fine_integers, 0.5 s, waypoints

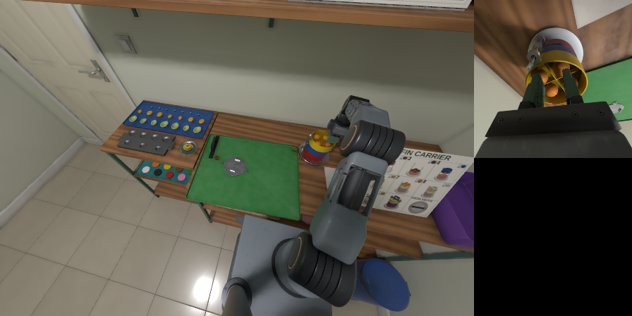R 641 -140 153, 1 0 -100, -98 18 -1, 34. Base. Head 14 55. Camera 10 184 744, 55 14 -82, 25 -97 0
64133,-14005,15255,-20136,24051,-152,3373,0,0,0,2528,9680

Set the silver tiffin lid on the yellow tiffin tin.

60519,-6742,18130,-23313,21055,-102,4173,-1,1,-1,2521,9678
